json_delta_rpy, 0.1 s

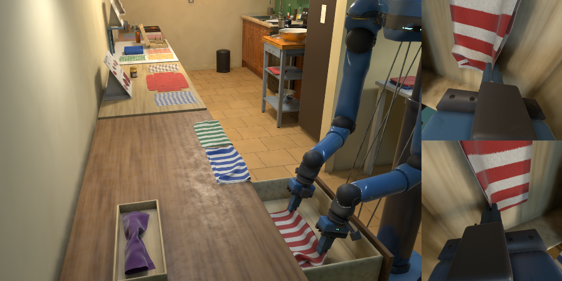R 434 29 687, 31 0 -95, 95 0 31, 3. L 431 273 686, 30 0 -95, -95 0 -30, 3. Base. Camera 972 1114 1540, -17 -89 -42, -98 20 -2

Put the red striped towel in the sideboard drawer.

{"right": {"position": {"x": -2.4, "y": 0.2, "z": -2.2}, "grip": 0.00}, "left": {"position": {"x": -2.0, "y": 0.3, "z": -1.8}, "grip": 0.00}}
